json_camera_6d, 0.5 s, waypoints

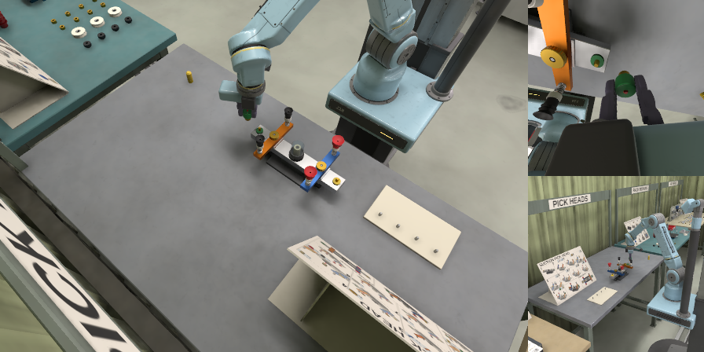R -32 -168 870, -1 50 87, -99 -15 8, 24. Base. Camera 775, 1 -50 -86
{"arm": {"position": [-0.032, -0.168, 0.870], "rotation": [-0.164, 0.855, -0.492, -0.986, -0.146, 0.075], "gripper": 0.024}, "base": [0.000, 0.000, 0.000]}

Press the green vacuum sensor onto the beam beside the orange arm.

{"arm": {"position": [0.000, -0.150, 0.850], "rotation": [-0.166, 0.855, -0.492, -0.986, -0.148, 0.076], "gripper": 0.000}, "base": [0.000, -0.001, 0.000]}
